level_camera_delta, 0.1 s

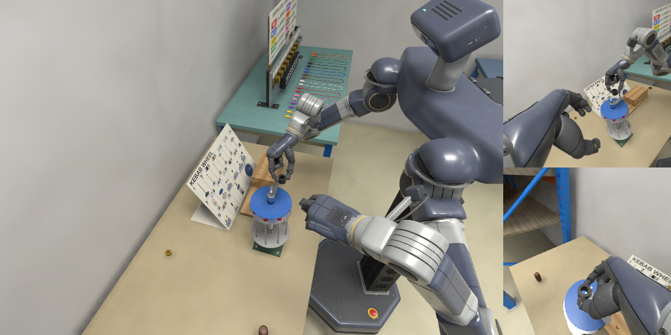R 75 630 586, 10 86 -49, -98 1 -19, 10, tips 15 30 124, 16 66 125, 7 45 62, -10 43 56, -22 42 51. L 145 516 349, 2 91 42, 76 25 -59, 50, tips 14 -14 124, 24 -79 126, 6 -80 125, -10 -40 66, -21 -39 60. Base. Camera 1753, -3 71 71, 100 4 0

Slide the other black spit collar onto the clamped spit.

R468509518500499500490t501512497i501489497m500500500r500500500l500500500 L500500499500500500499t500500500i500500500r500500500l501500499 B500500500
